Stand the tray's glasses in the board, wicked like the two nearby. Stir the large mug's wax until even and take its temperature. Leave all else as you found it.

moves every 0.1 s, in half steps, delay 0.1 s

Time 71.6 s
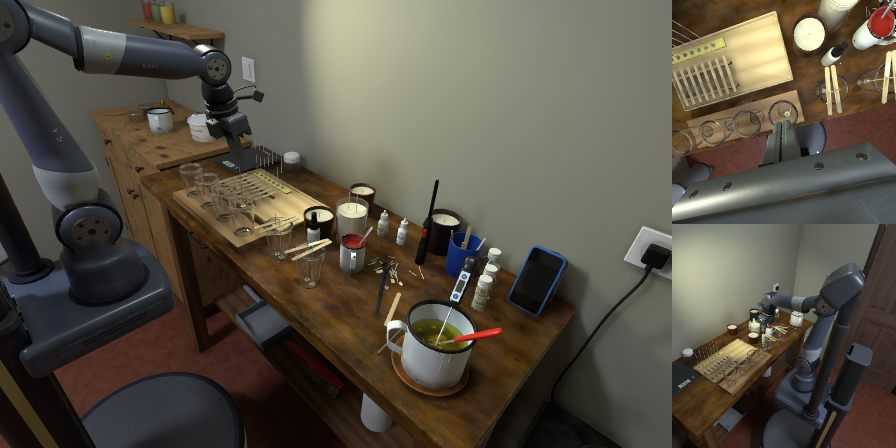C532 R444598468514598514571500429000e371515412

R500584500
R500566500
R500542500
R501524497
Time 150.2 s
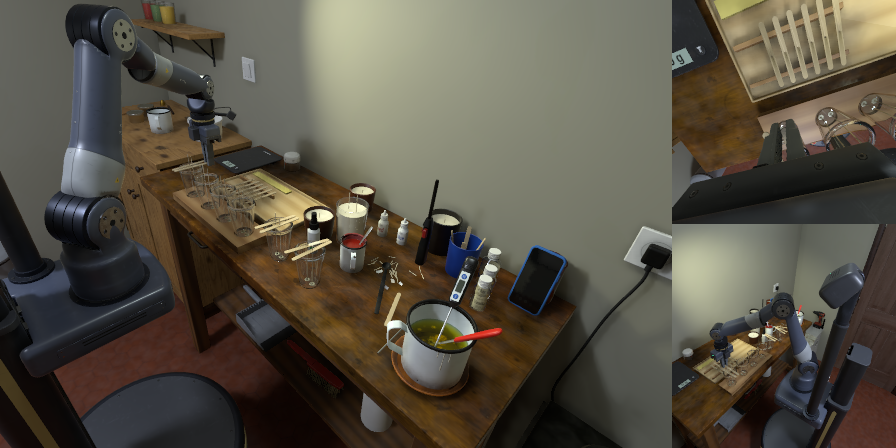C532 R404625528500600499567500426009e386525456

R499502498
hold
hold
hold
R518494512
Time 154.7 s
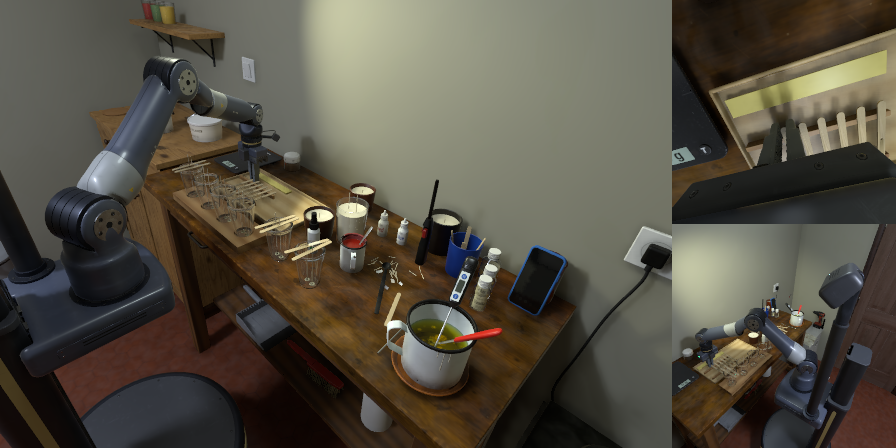C532 R433650552499600499569500428009e405551483

R499412496
R498402494
R493398483500498500500
R487402466
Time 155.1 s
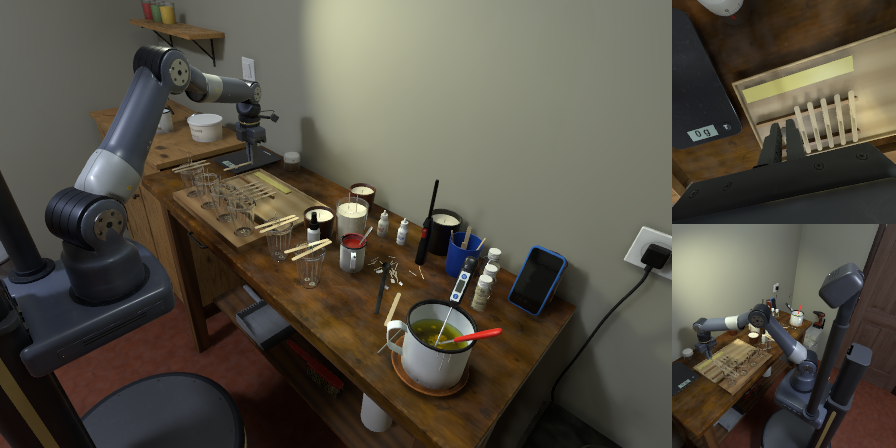C532 R433630552499600499569500428009e403545479

R477420441500496500500
R470442419500494500500
R465460408500494500500
R463474402500494500500
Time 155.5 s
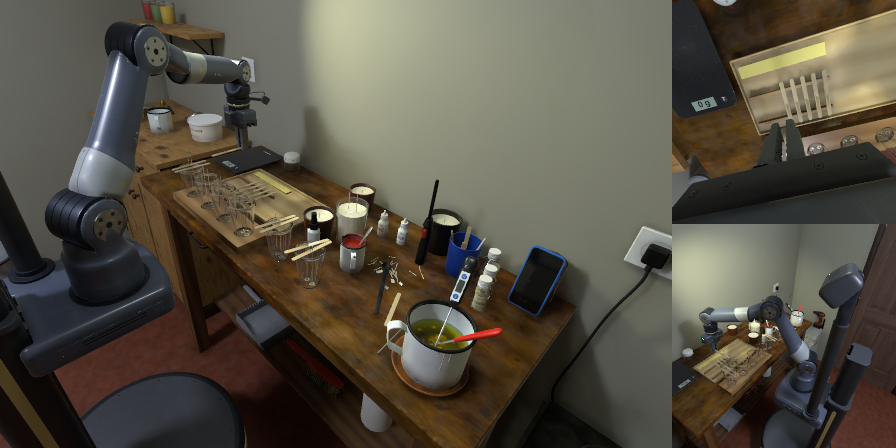C532 R427615539500600500572500431009e397532466

R465488401
R467498404
R470508426
R473514448
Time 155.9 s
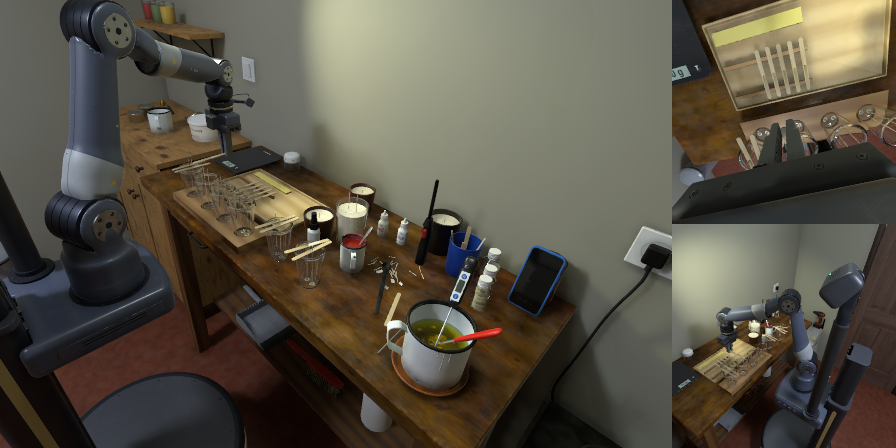C532 R420613518500600500573500432009e390522448

R485510474
R496504491
hold
hold
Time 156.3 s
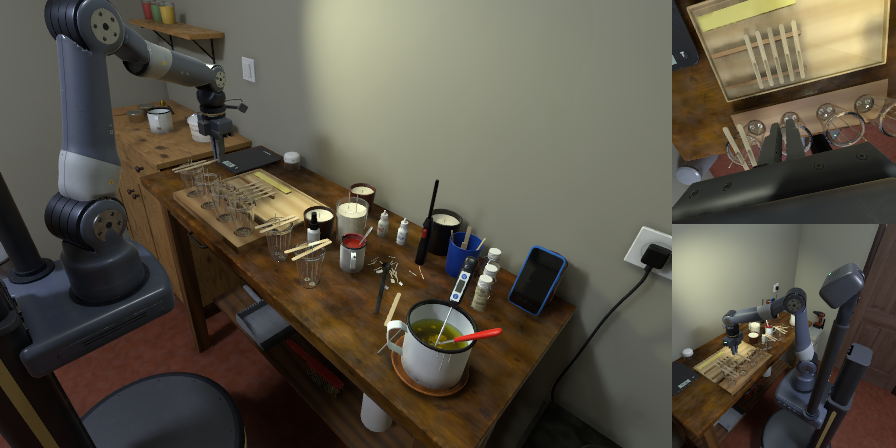C532 R417615513500600500573500432009e388519443

hold
hold
hold
R502500499
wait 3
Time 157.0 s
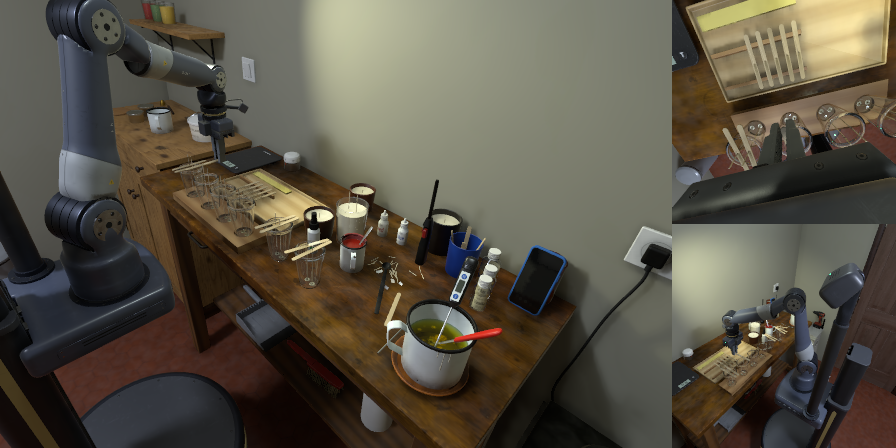C532 R417615514500600500573500432009e388520443

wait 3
R495500503
R491500508
R491502508
hold
R498502501
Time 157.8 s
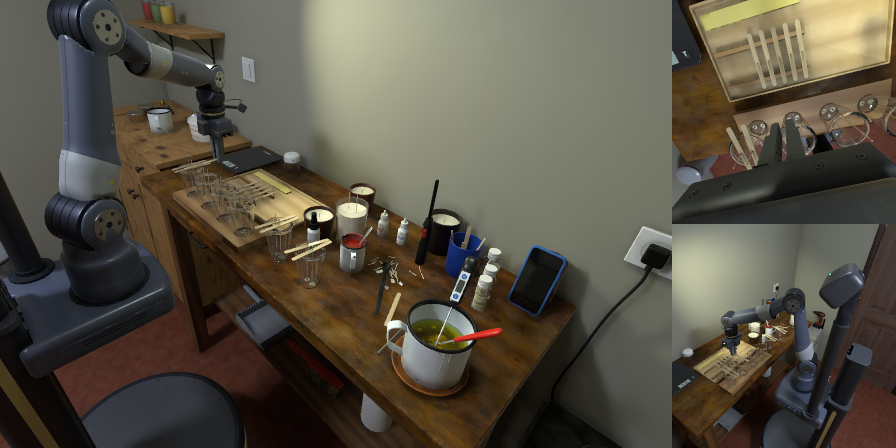C532 R416615515500600500573500432009e388520444

R500504500
R502506499
R501508497
hold
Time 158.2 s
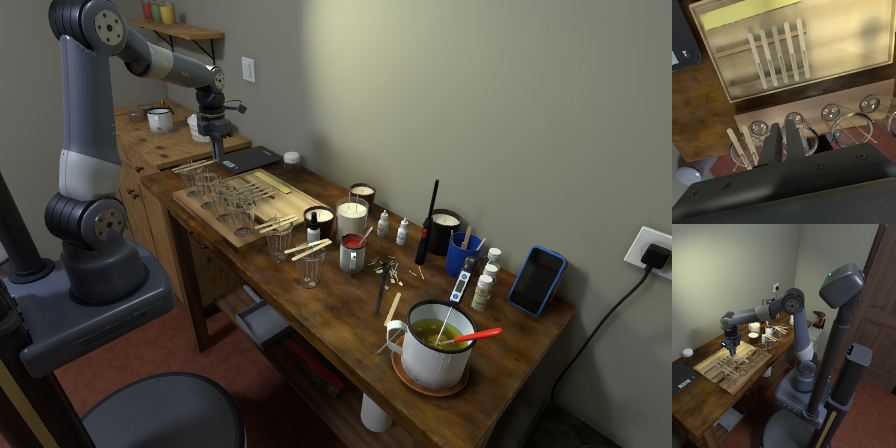C532 R416616516500600500573500432009e388520445

hold
hold
R501520497
R501538497
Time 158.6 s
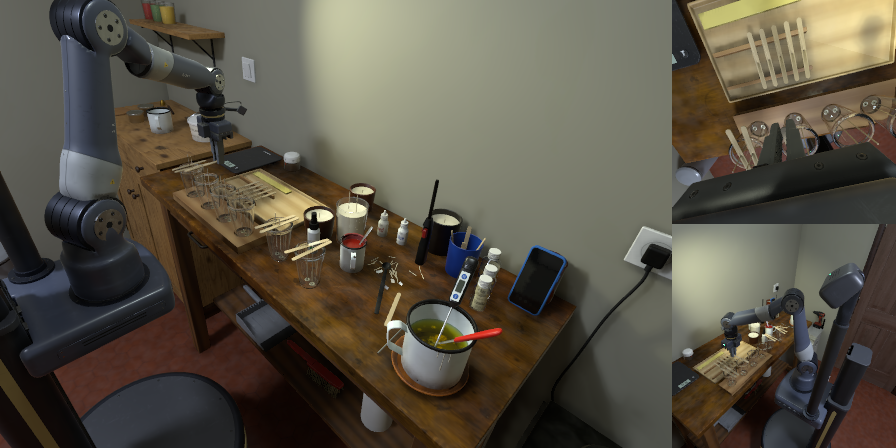C532 R416617515500600500573500432009e388520445

R502538499
R502524499
R501514497
R499506498500500500504
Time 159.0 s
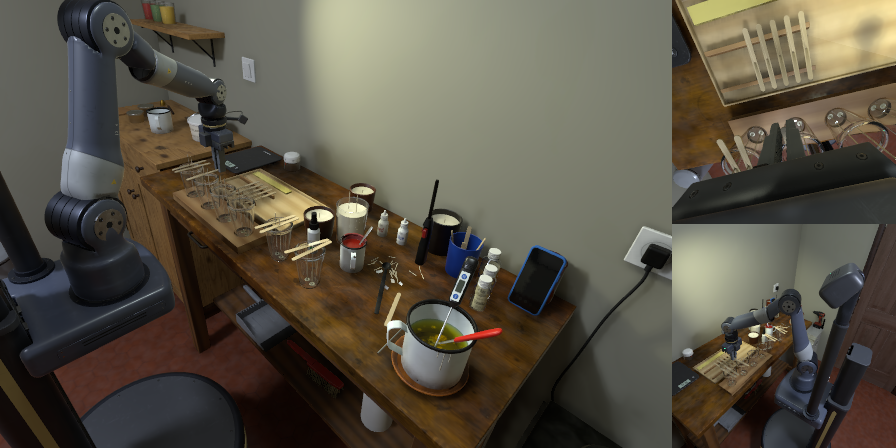C532 R416624516500600500573500432009e389521448

hold
hold
hold
R501500497
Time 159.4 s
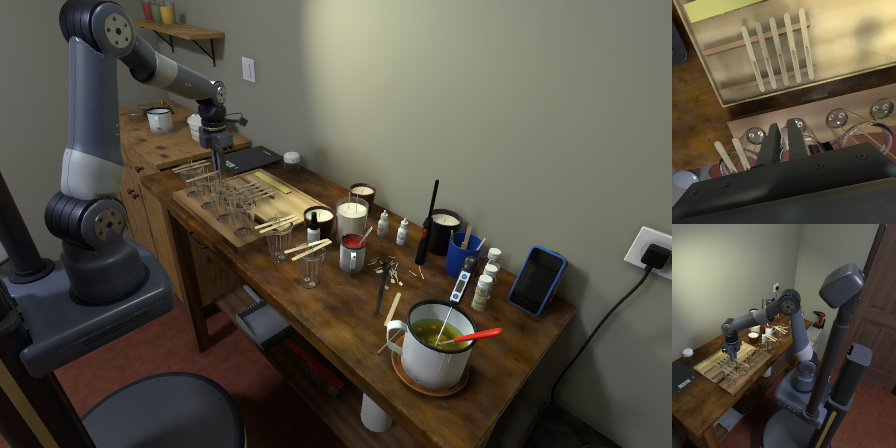C532 R416625516500600499573500432013e389522449

hold
hold
hold
R514494517500500500503
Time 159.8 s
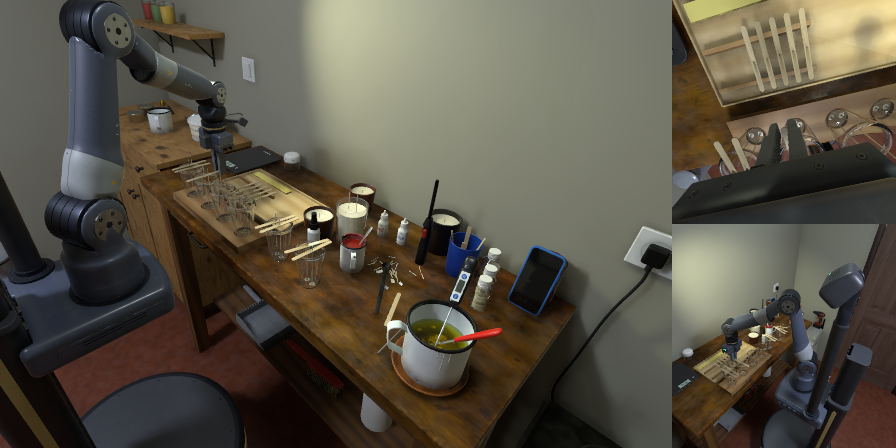C532 R416626515500600499573500432013e389522449

R529496536
R541516554500502500500
R546536568500504500500
R547548574500506500500
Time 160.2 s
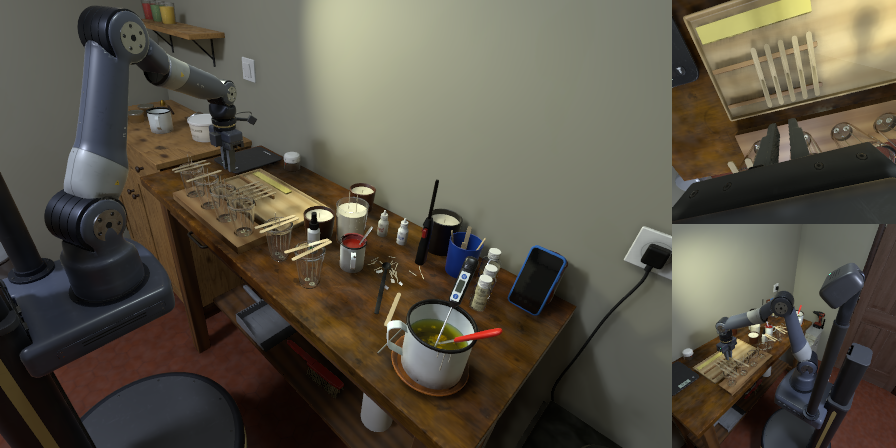C532 R422627525500600499573500431016e393525455

R550550575
R549548573502504499500
R544546566502504499500
R537542552502504499500
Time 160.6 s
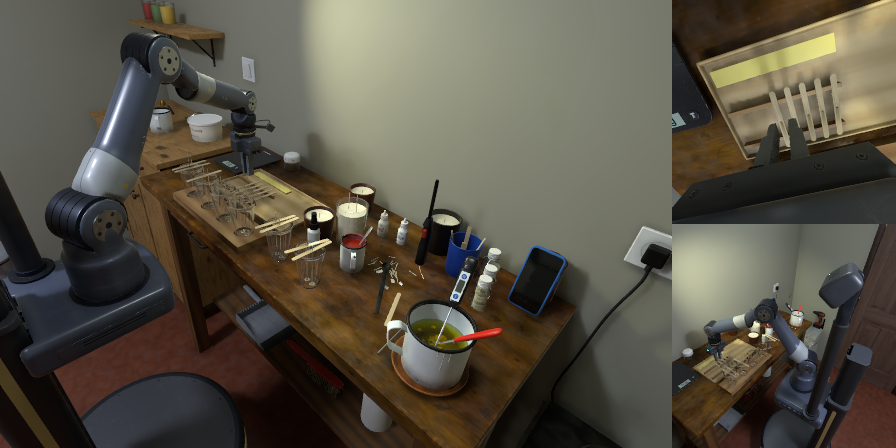C532 R432638541500600499570499429016e401538471

R529532533
R516516516
R505504504
hold
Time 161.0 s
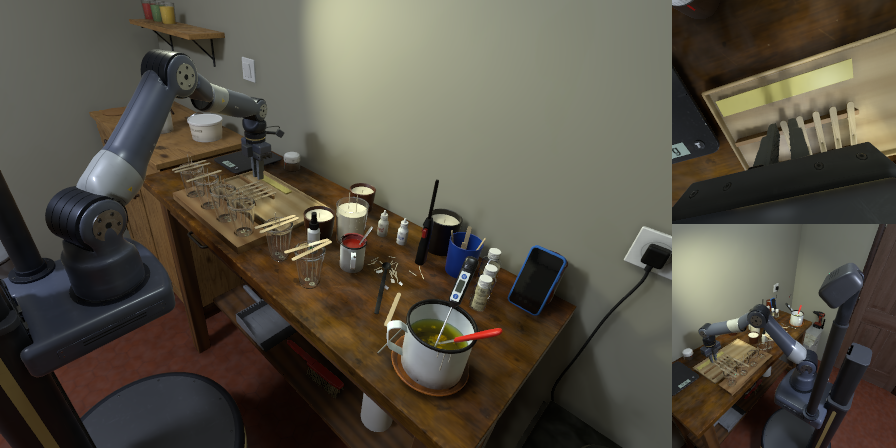C532 R437645548500600499569499428016e406547479

hold
hold
hold
R499496496
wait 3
R499512498
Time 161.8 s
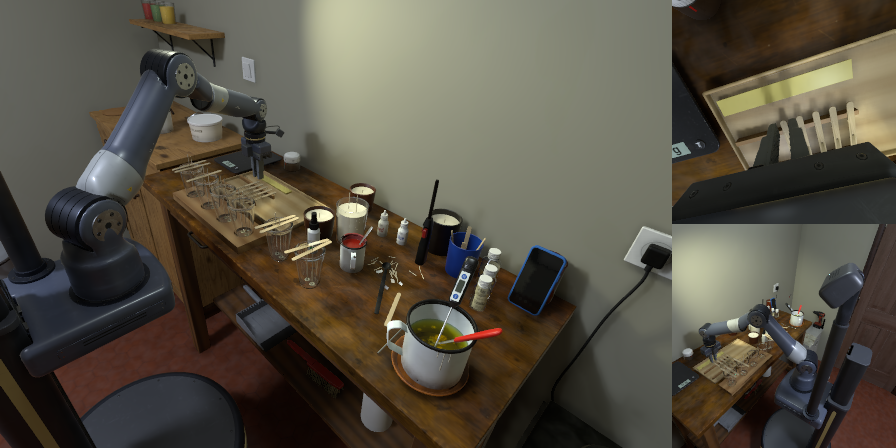C532 R437644548500600499569500428016e406547479

R498526497
R498526497
R499514498
R501508497
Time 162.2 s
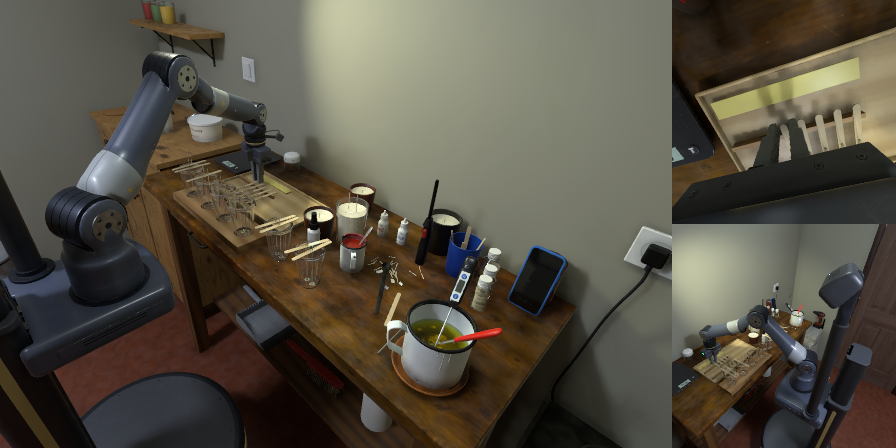C532 R437648548500600499569500428016e406548480

R501504497
hold
hold
R501498497501500502491
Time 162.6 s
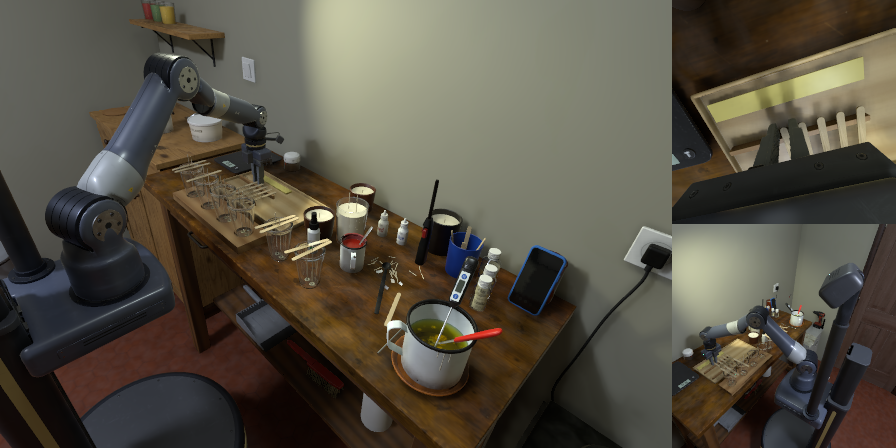C532 R437650548500600499569500428016e407549481

hold
R501498497500500500500
hold
hold
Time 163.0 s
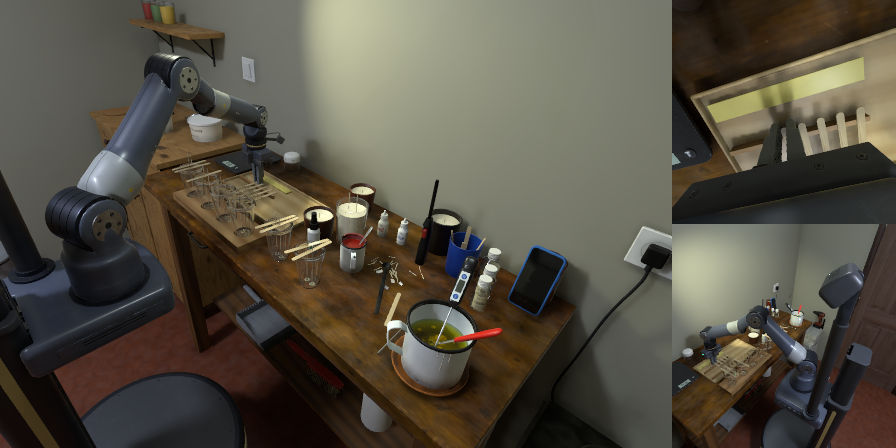C532 R437650548499600500569500428009e407549481

R498498497500500500497
hold
hold
hold
R501468497
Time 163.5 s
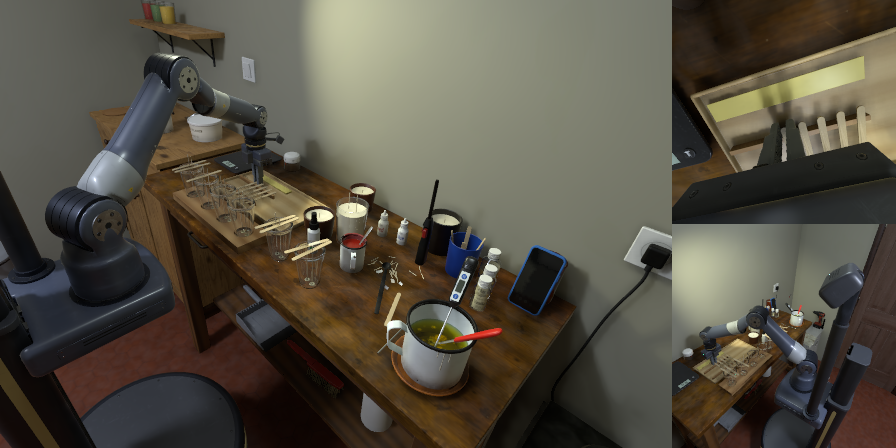C532 R437650548500600499569500428009e407549481

R501438497
R501412497
R498402494
R493396483
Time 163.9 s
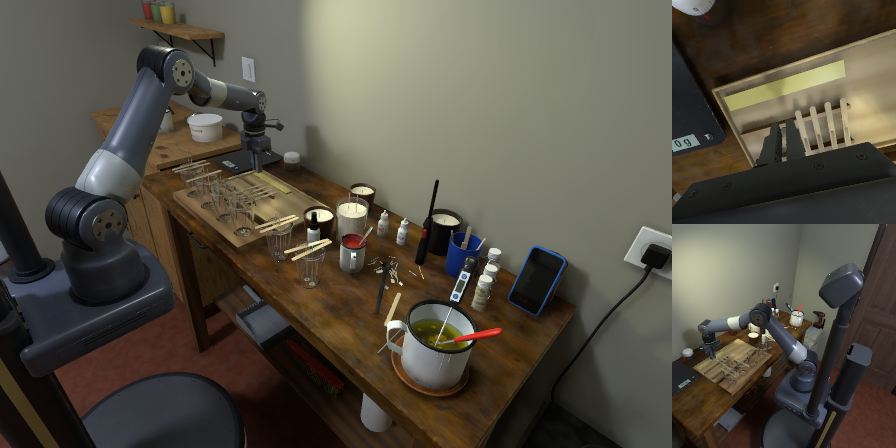C532 R437636548500600500569500428009e405545477

R487402466500502500500
R477422441
R470442419500504500500
R465460405
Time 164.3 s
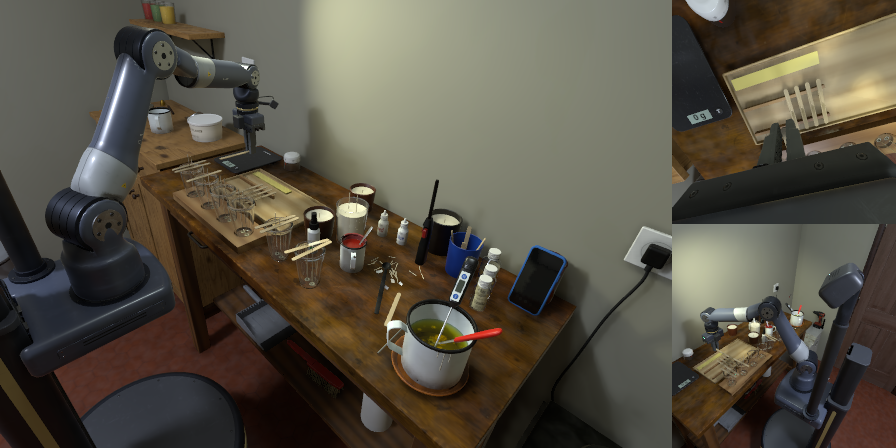C532 R434617539500600500569500427009e401534467

R463474402500502500500
R465488401
R468500406
R470508423
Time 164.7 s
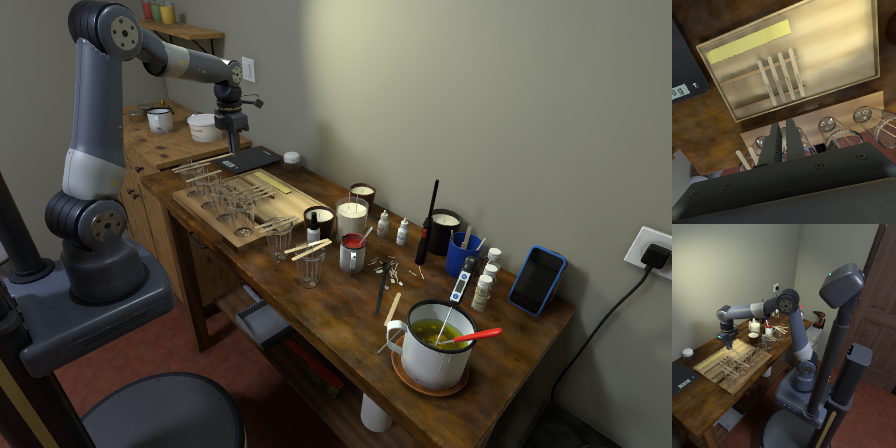C532 R426613518500600500567500426009e393522449

R474514447
R485510474
R494504492
hold
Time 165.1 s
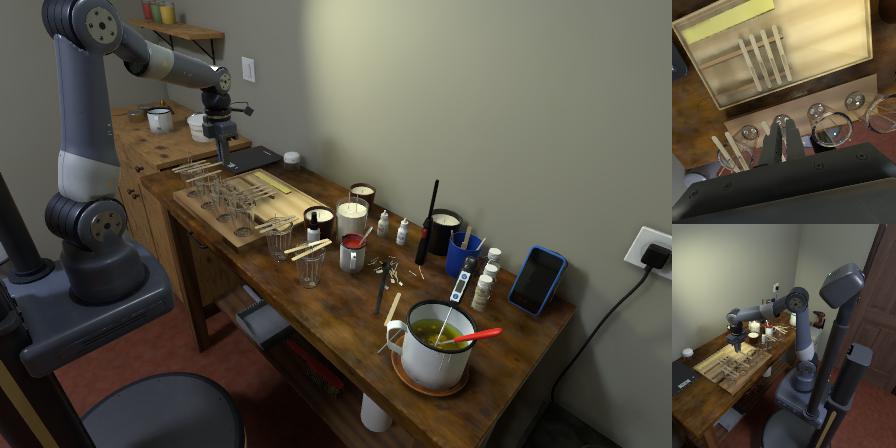C532 R422615509500600500567500426009e388519440

hold
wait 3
R502500499
hold
hold
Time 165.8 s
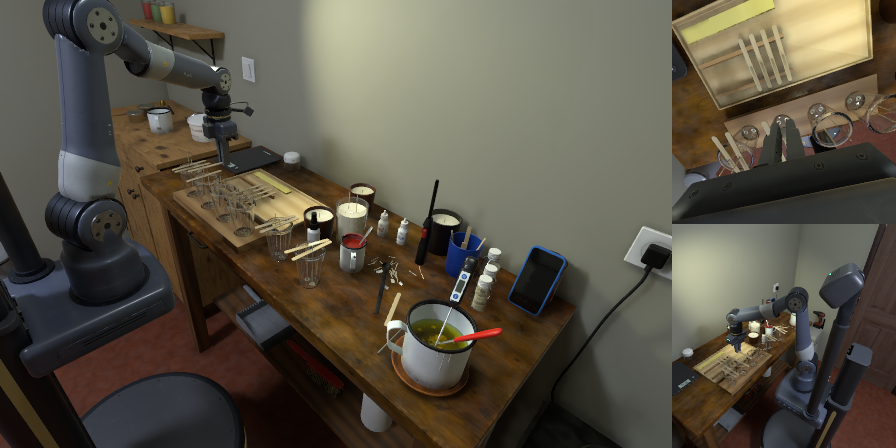C532 R422615509500600500567500426009e388519440

hold
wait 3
R498500504
R494500509
R494502509
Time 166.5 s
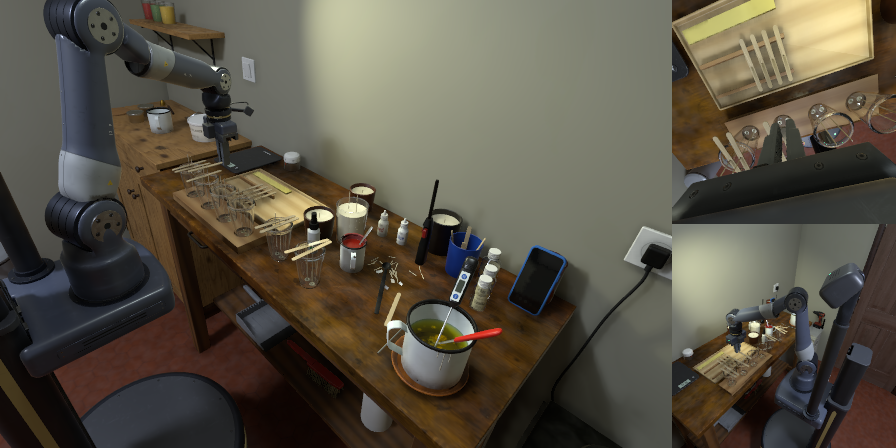C532 R422615510500600500567500426009e388519441

hold
R500504500
R500504500
R499506498
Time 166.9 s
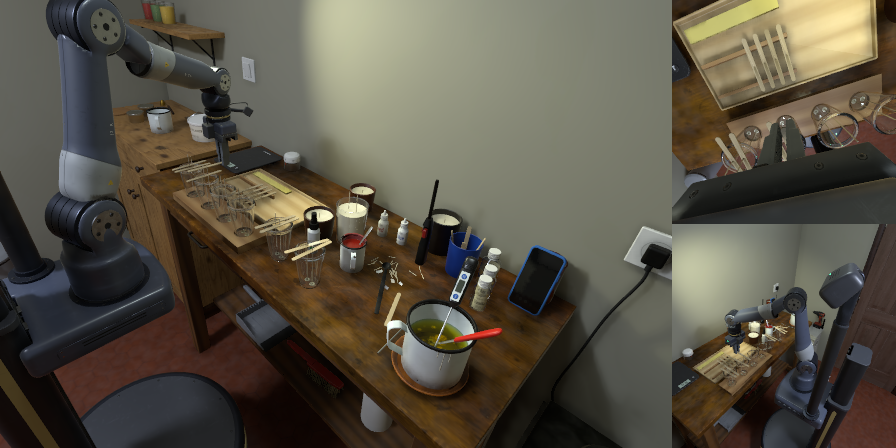C532 R421616511500600500567500426009e389519442

R501506497
R501504497
hold
hold
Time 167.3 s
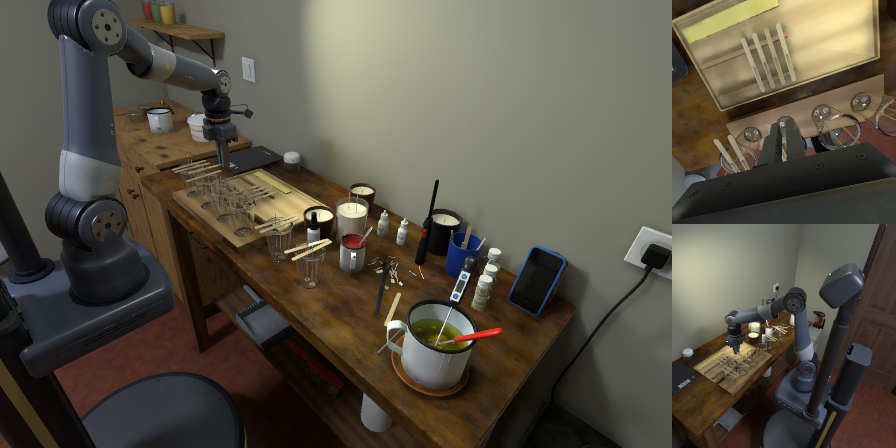C532 R421617511500600500567500426009e389519442

R499520498
R501538497
R502538499
R502524499
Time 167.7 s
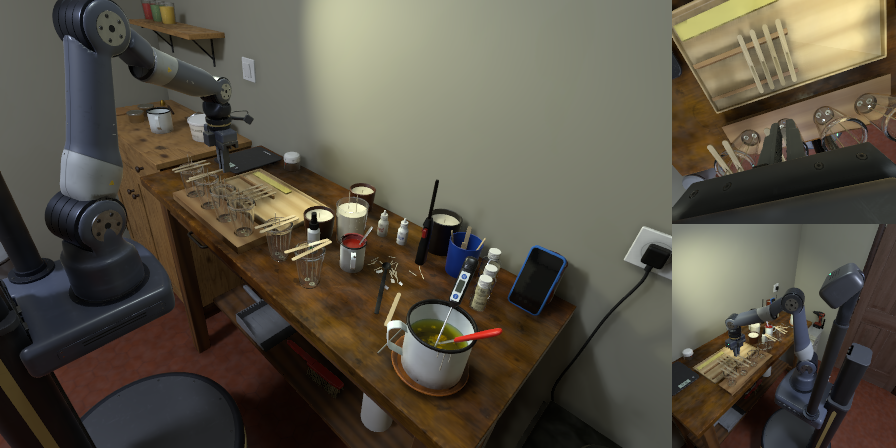C532 R421623511500600500567500426009e390520444

R499514498
R499508498500500500504
hold
hold
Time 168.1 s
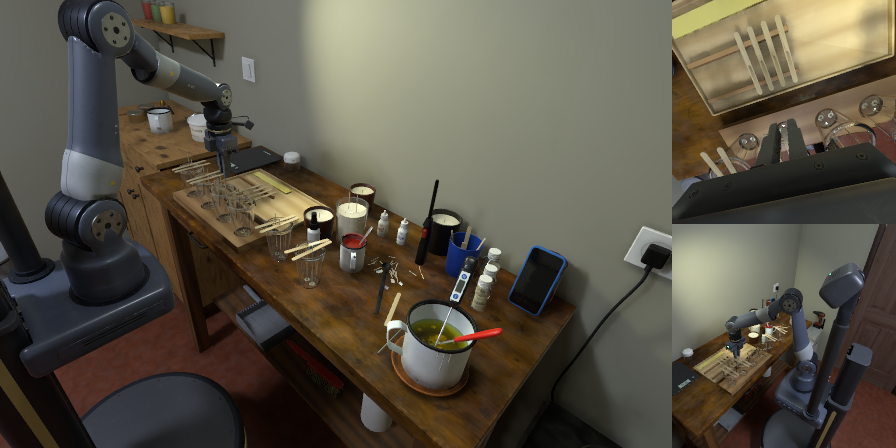C532 R421626511500600499567500426013e390521446

hold
R514494517
R529496536
R539516555500500500503
R544536569500498500500
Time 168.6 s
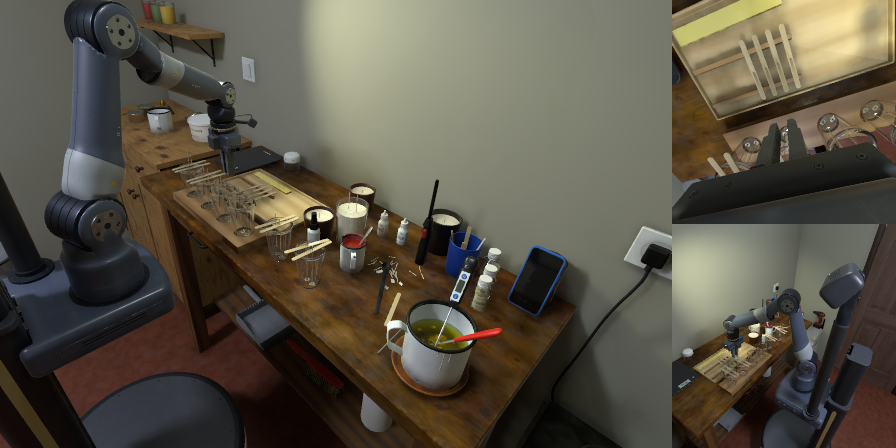C532 R424625515500600499567500426013e392522449

R547548574
R547550574502498499500
R546548573502498499500
R544546569
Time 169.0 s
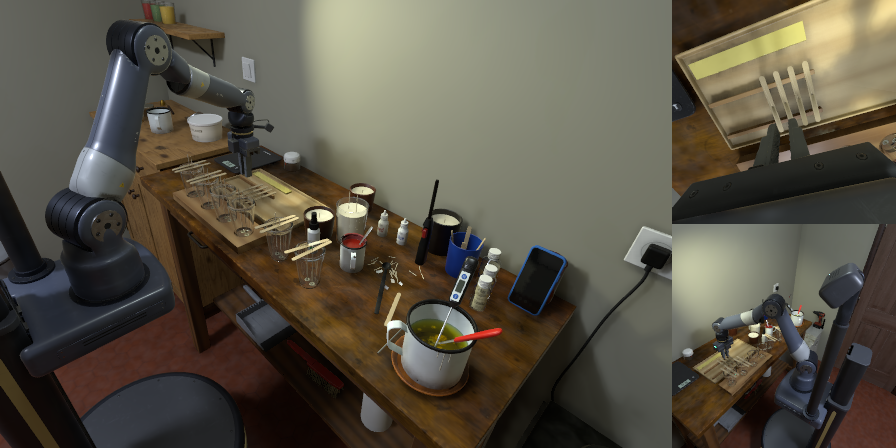C532 R432633528499600499568499427016e401533465

R537540552
R529532536503498501500
R514516514
R504504502
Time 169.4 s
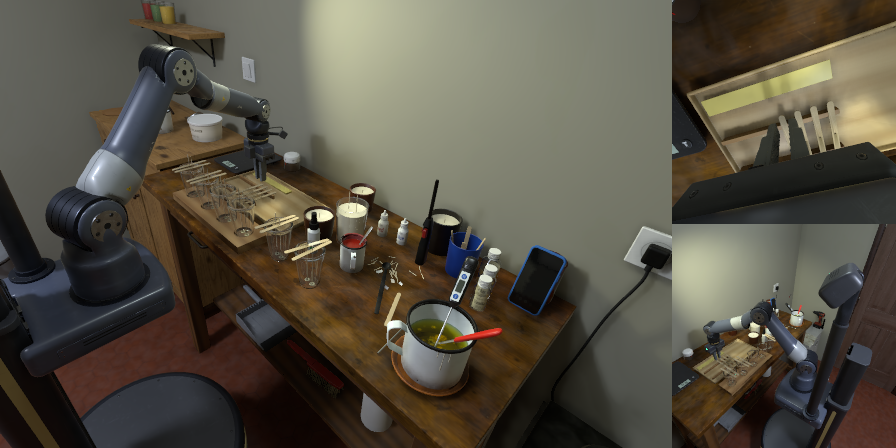C532 R441643542500600499569500428016e408545476

hold
hold
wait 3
R498496497
hold
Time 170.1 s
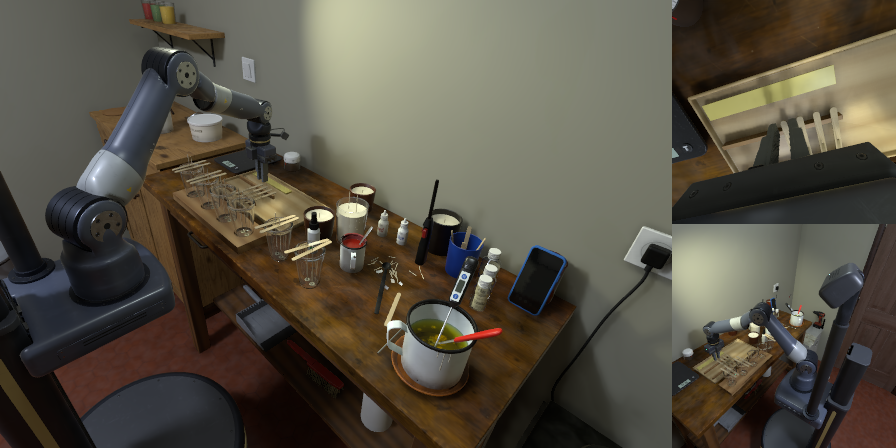C532 R442644543499600500569500428016e408545477

hold
R501498497
hold
R501506497
R499520498
R497526499
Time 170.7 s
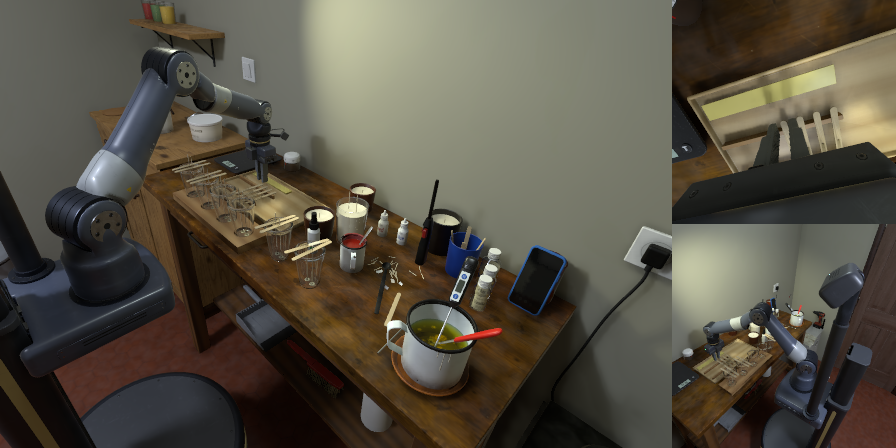C532 R442645543499600500569500428016e408545477

R497518499
R499510498
R501504497
R501502497
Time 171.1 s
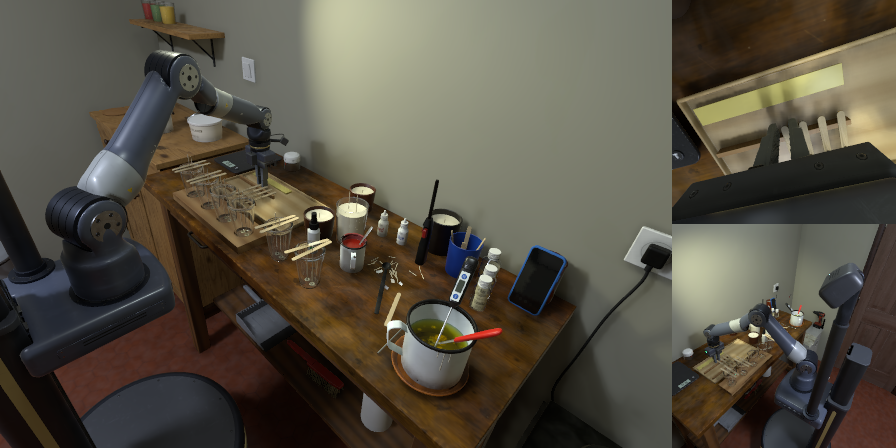C532 R441650543499600500569500428016e409547478

R501500497500500500491
hold
hold
hold
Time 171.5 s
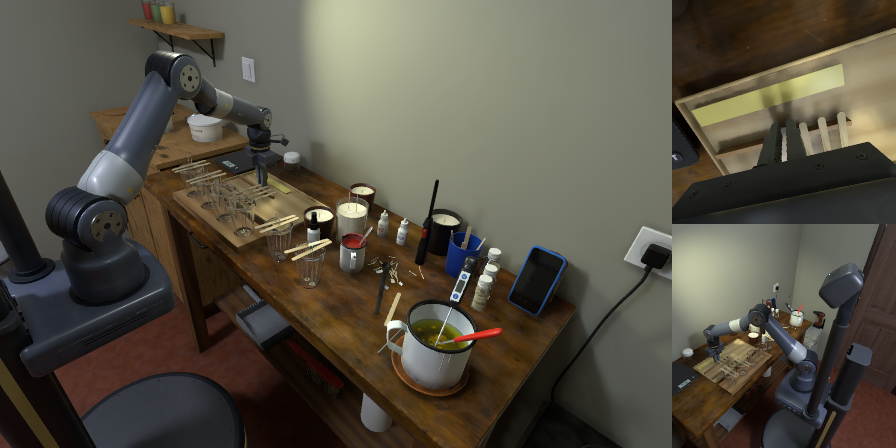C532 R441650543499600500569500428010e409547478

hold
R499498498500500500497
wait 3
R499472496
R499444496
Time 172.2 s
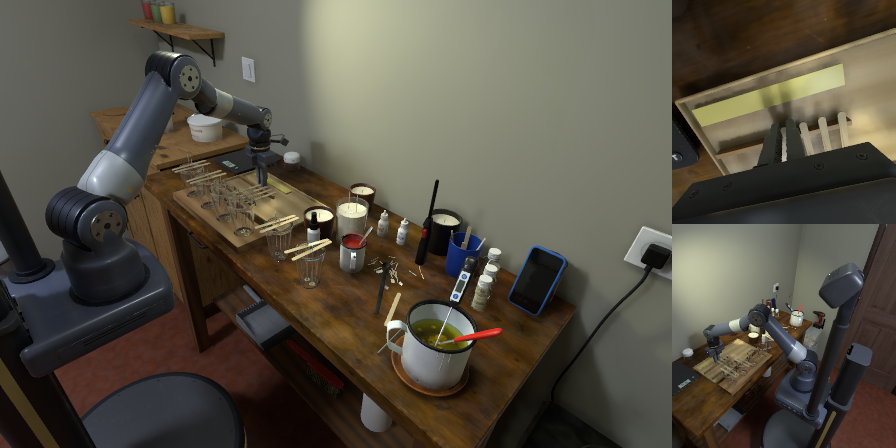C532 R441650543499600499569500428009e409547478

R501418497
R499408496
R498404487
R496408472500498500500
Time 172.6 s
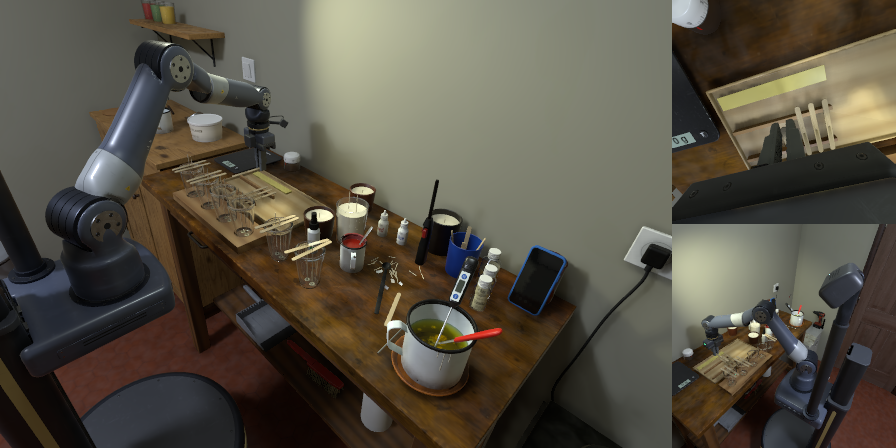C532 R441632543499600500569500428009e406542474

R492420448500496500500
R486438425500494500500
R486456411500494500500
R485468406
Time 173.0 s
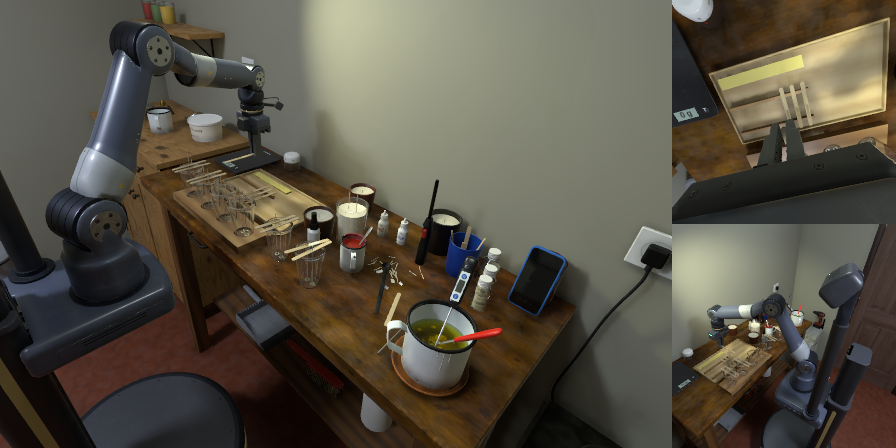C532 R439617531500600500572500430009e402531462

R487480401498496501500
R488488400
R489496401
R491502407
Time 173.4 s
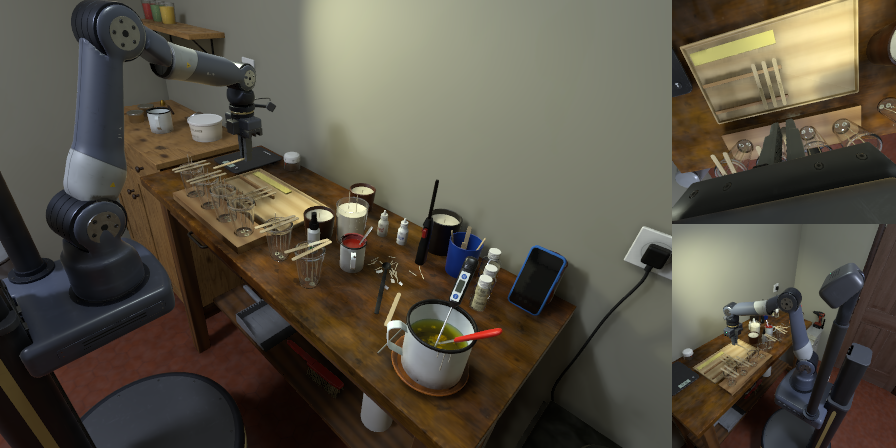C532 R437613510499600500573501432009e395522446

R487510427
R483514453
R487510477
hold
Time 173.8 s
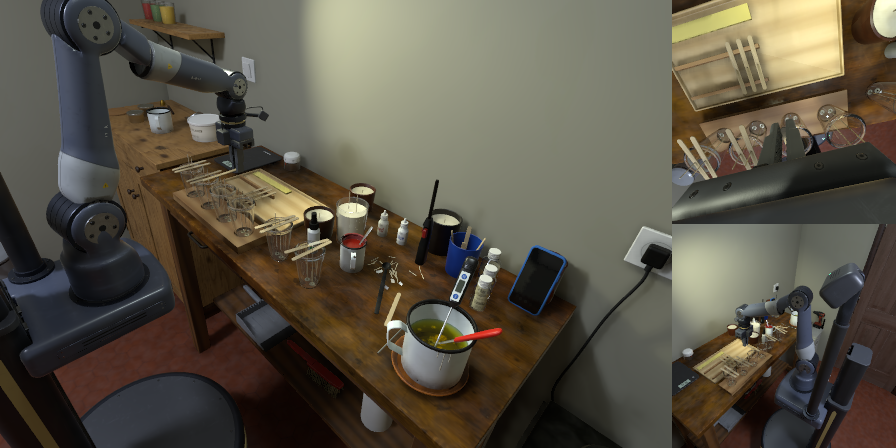C532 R434615497499600500573501432009e390518436

hold
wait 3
R502500499
hold
R500500500
